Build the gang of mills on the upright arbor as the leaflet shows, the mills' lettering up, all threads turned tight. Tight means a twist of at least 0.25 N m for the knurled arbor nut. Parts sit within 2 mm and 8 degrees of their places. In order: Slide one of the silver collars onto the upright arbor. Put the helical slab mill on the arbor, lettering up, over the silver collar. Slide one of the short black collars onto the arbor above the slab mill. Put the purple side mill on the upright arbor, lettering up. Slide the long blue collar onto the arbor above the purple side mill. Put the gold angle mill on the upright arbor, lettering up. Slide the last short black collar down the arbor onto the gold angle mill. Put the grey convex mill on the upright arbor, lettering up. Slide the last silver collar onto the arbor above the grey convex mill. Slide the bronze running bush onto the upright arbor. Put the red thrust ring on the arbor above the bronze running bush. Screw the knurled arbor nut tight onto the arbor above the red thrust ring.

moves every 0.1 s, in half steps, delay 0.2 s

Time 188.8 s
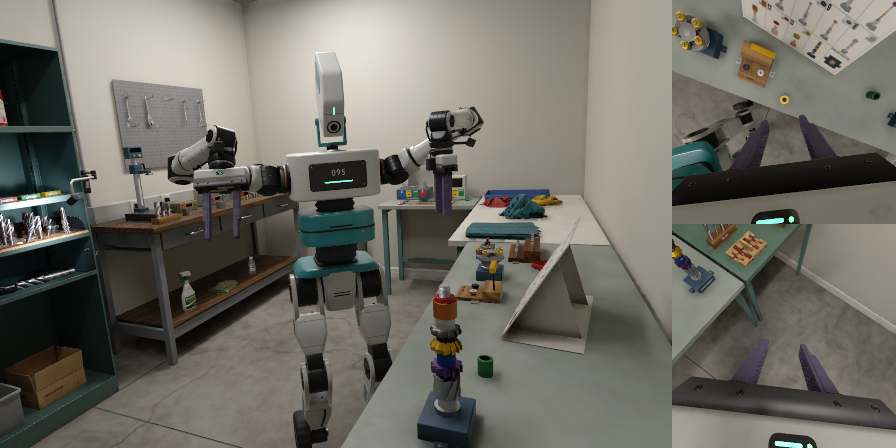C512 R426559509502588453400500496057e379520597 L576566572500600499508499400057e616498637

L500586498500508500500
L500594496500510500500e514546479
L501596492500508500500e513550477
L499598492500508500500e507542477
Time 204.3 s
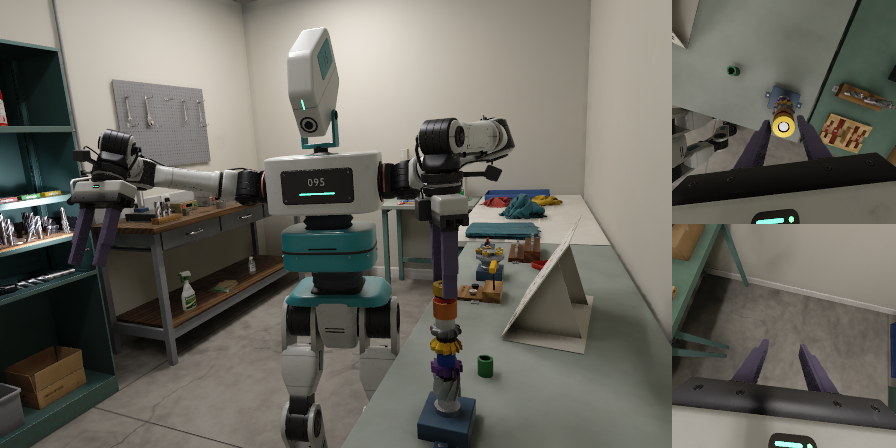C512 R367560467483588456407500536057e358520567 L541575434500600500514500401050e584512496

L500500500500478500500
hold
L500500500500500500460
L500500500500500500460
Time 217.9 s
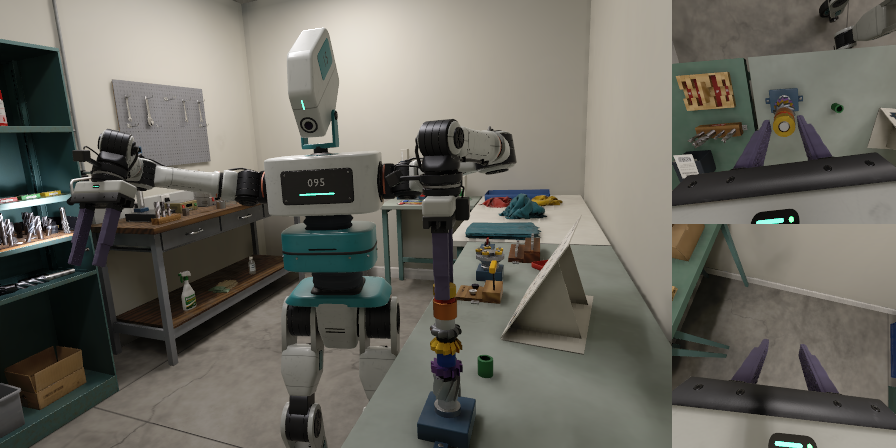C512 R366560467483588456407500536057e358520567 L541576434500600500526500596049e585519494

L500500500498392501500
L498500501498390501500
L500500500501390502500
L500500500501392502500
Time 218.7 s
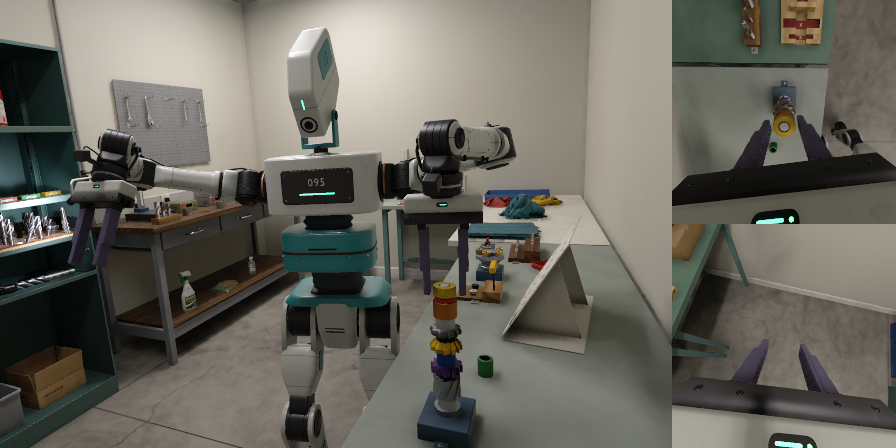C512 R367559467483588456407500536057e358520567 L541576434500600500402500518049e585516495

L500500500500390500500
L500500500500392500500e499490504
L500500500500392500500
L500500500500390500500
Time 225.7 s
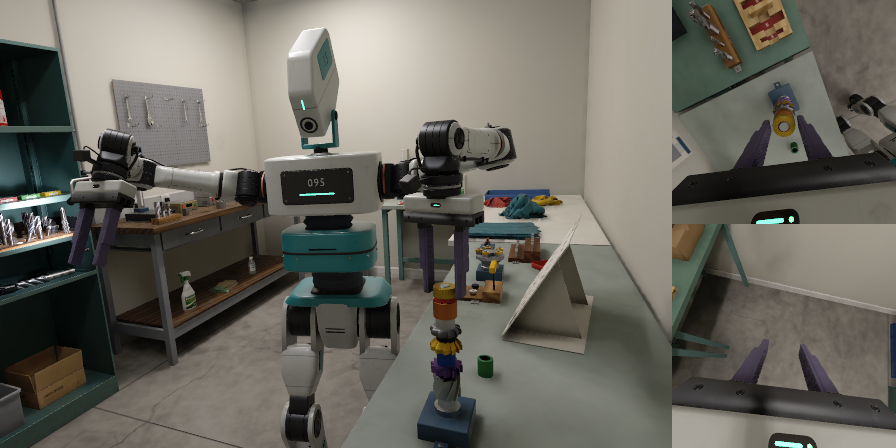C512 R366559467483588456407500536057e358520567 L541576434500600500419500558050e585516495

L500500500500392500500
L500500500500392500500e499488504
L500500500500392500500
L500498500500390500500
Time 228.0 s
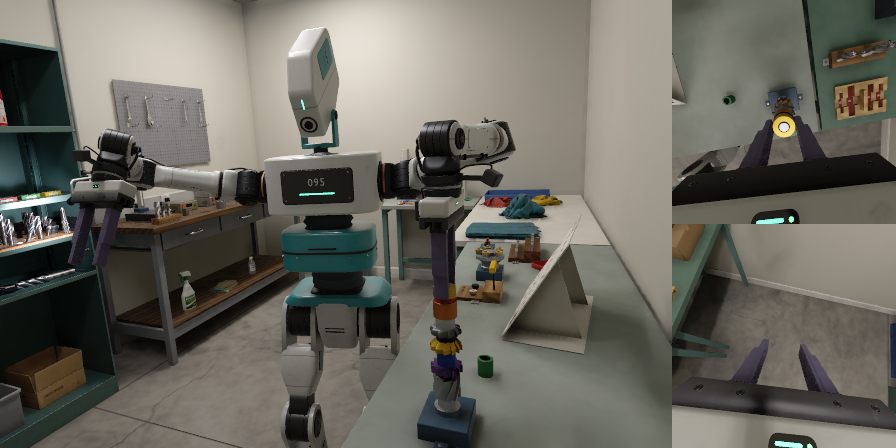C512 R367559467483588456407500536057e358520567 L541576434500600500444500417040e585513495

L500500500500608500500
L500500500500608500500
L500500500500608500500e500502500
L500500500500608500500
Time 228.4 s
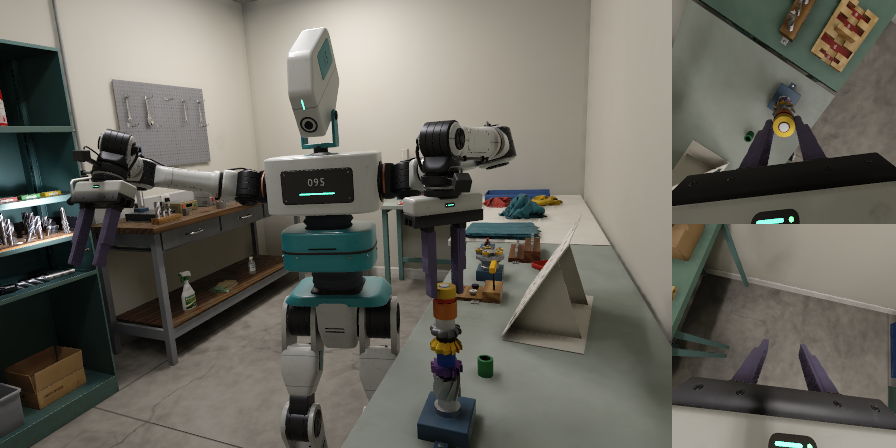C512 R367560467483588456407500536057e358520567 L541576434500600500401500485040e585516495

L500500500500608500500
L500500500500608500500
L502500499500608500500
L502500499500608500500
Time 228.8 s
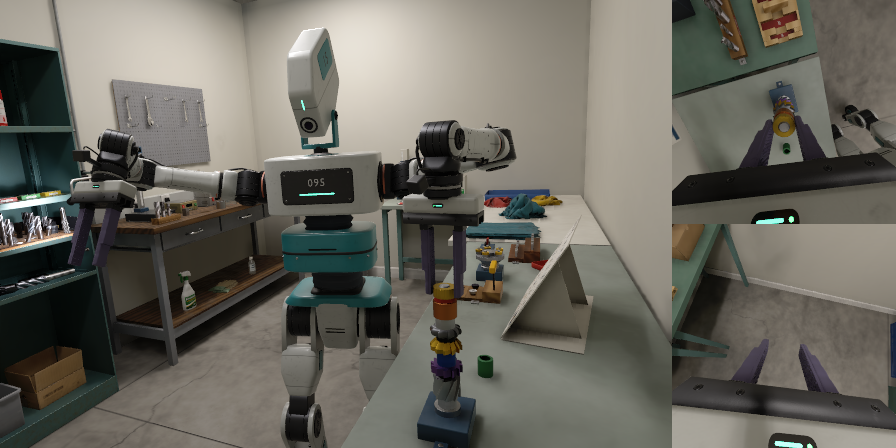C512 R366560467483588456407500536057e358520567 L541576434500600500421500562040e585517495

L502500499500608500500e503500503
L502500499500608500500
L502500499499608498500
L502500499499608498500
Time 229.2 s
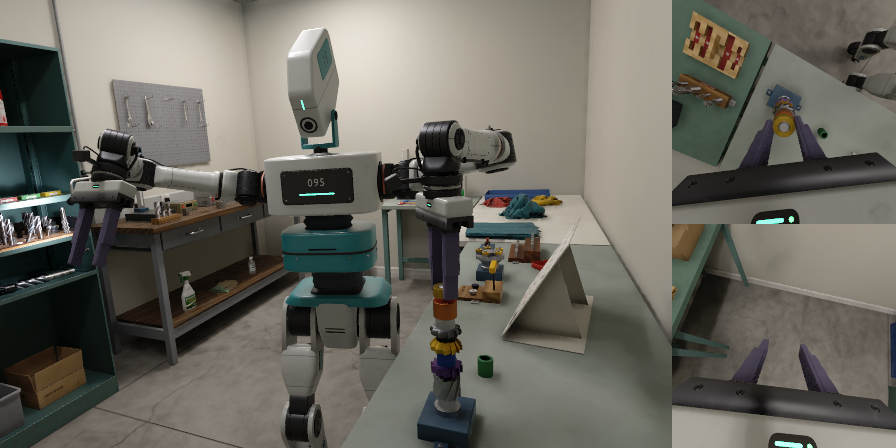C512 R366560467483588456407500536057e358520567 L541576434500600500491500600040e585518494

L502500499500610500500
L500500500500610500500
L500500500500606500500
L500500500500590500500e500500500
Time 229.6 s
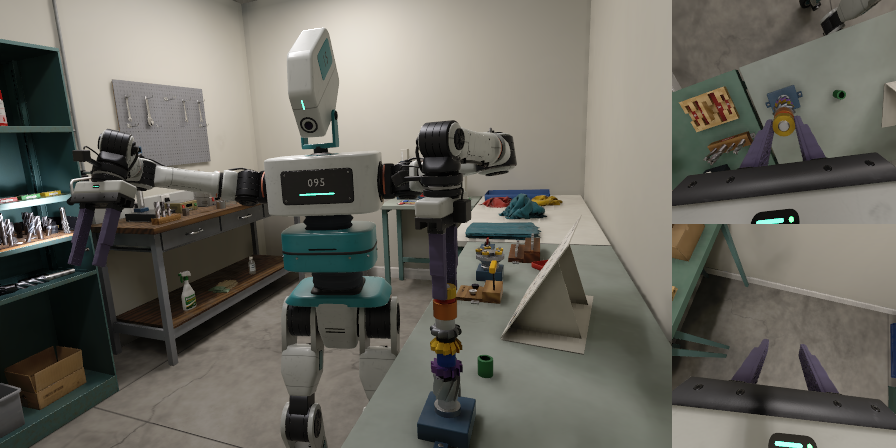C512 R366560467483588456407500536057e358520567 L541576434500600500566500575039e585519494

L500500500500572500500
L500500500500562500500
L499500503500556500500
L501500502500538500500
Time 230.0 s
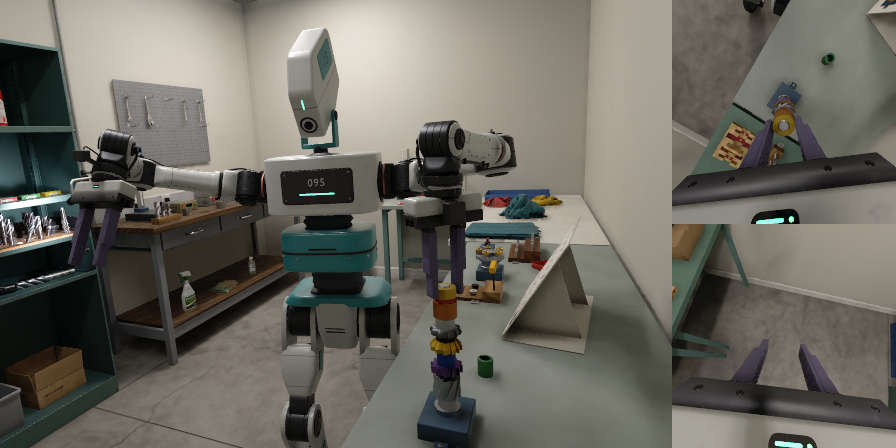C512 R366560467483588456407500536057e358520567 L541576434500600500597500525040e585520494

hold
hold
hold
L500500500500502500521
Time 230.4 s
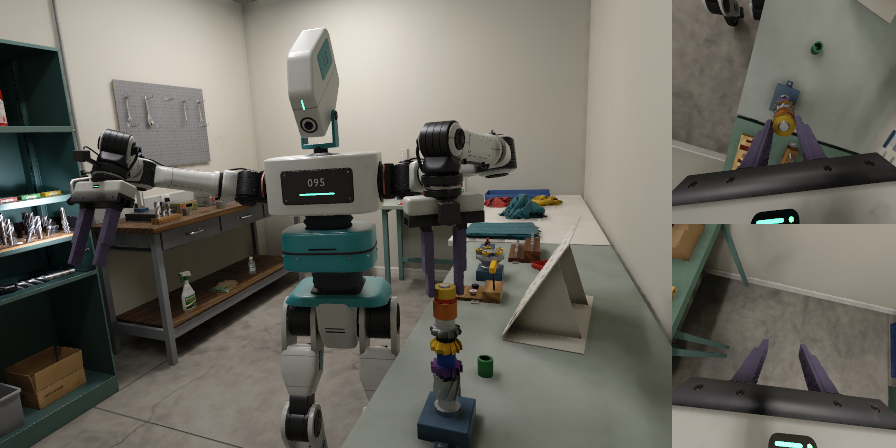C512 R366560467483588456407500536057e358520567 L541576434500600500600500504040e586521494

hold
hold
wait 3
L500488500500500500530
L500464500
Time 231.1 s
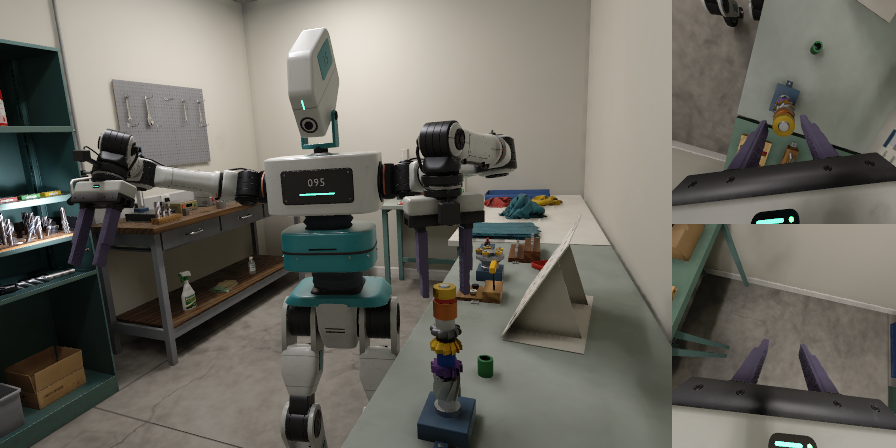C512 R367560467483588456407500536057e358520567 L541576434500600500600500504061e586521494

L501442510
L502428527
L503438551
L504464579e544484534
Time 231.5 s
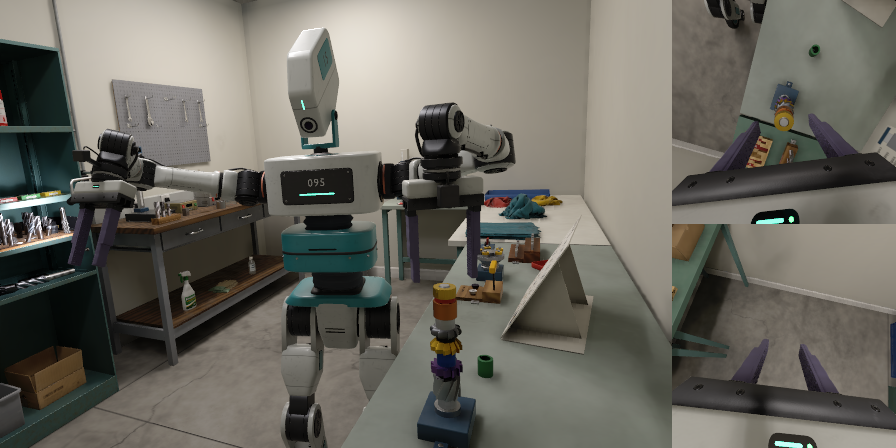C512 R366560467483588456407500536057e358520567 L541567436500600500600500504091e585518494

L506484592
L506492594
L506496580
L505498561
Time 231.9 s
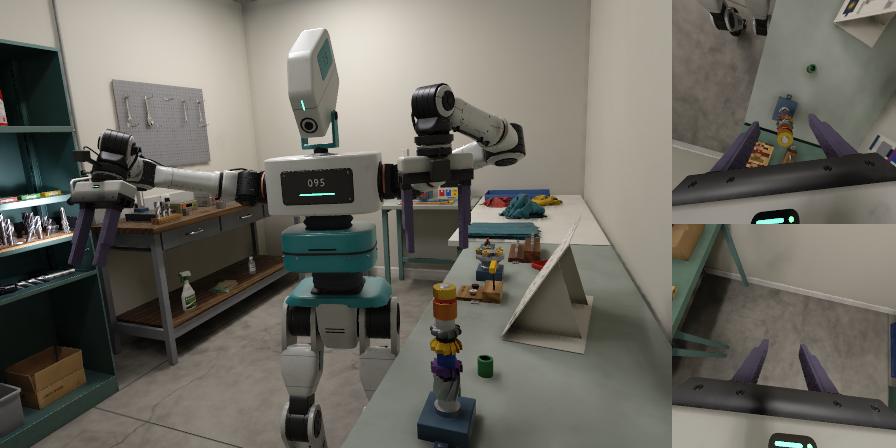C512 R367560467483588456407500536057e358520566 L542560453500600499600500504091e594515501

L502500539
hold
L499500503
L500500500
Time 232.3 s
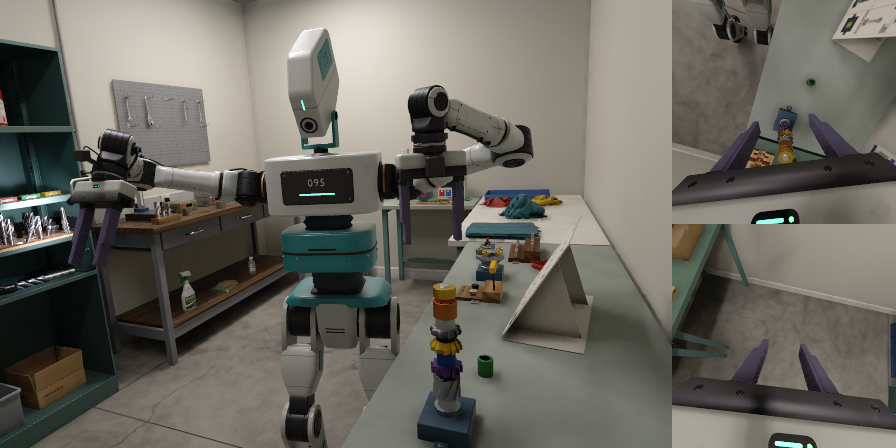C512 R367559467483588456407500536057e358520566 L543559464500600499600500504091e600516506

hold
hold
hold
hold
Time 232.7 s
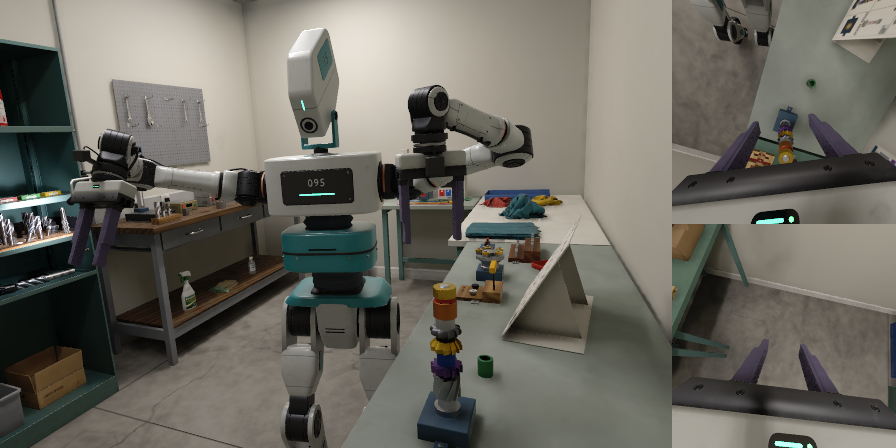C512 R367560467483588456407500536057e358520566 L543559464500600500600500504091e600516506

hold
hold
hold
hold
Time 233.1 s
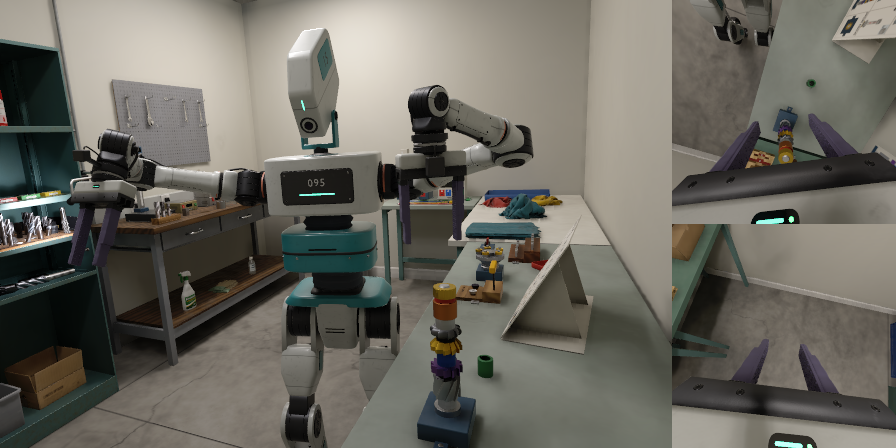C512 R367560467483588456407500536057e358520567 L543559464500600500600500504091e600516506

hold
hold
hold
hold
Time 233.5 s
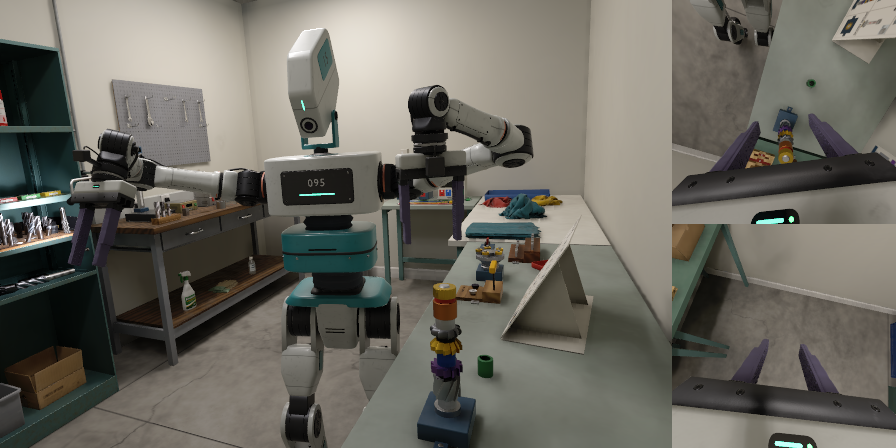C512 R367560467483588456407500536057e358520567 L543559464500600500600500504091e600516506

done
